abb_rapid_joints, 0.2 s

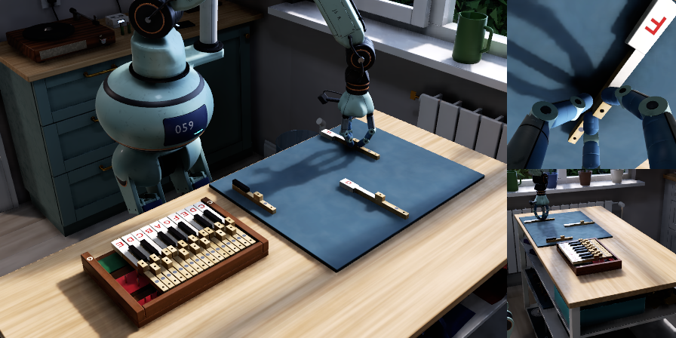R joints -37 49 96 -6 31 -48, 410 320 39, 0 0 -100, 1 100 0, 17, tips 0 -7 147, 19 10 147, -18 9 147. Torso joints 307. Base. Camera 1325 -843 837, -64 56 -52, 66 75 -1
MoveAbsJ [-36.6,48.9,96.1,-6.4,30.8,-47.6], vmax, fine, tool0;
g_MoveTo 16.6;
Set_thumb [0.0,-7.4,147.0];
Set_index [18.8,10.4,147.1];
Set_middle [-17.7,9.4,146.9];
Set_torso [307.0];
Set_base [0.0,0.0,0.0];

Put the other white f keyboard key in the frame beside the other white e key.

g_MoveTo 7.7;
Set_thumb [0.0,-4.3,144.5];
Set_index [11.8,6.4,144.1];
Set_middle [-10.7,6.4,143.9];
